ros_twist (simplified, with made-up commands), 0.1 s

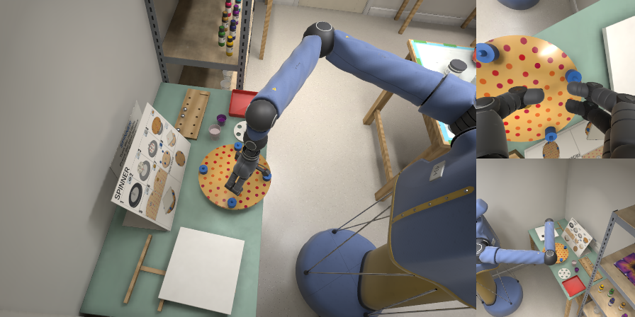R 709 83 146, 6 15 -99, 24 96 15, 32, tips 0 -28 159, 15 26 160, -15 26 160. Base. Camera 599 550 1114, 14 -50 -85, -93 -37 6

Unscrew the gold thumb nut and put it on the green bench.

twist: {linear: {x: 0.057, y: -0.087, z: -0.015}, angular: {x: -0.11, y: 0.22, z: -1.08}}
gripper: {position: 0.032}
thumb: {thumb_x: 0.000, thumb_y: 0.000, thumb_z: 0.000}
index: {index_x: 0.000, index_y: 0.000, index_z: 0.000}
middle: {middle_x: 0.000, middle_y: 0.000, middle_z: 0.000}
cmd_vel: {linear: {x: 0.000, y: 0.000}, angular: {z: 0.00}}
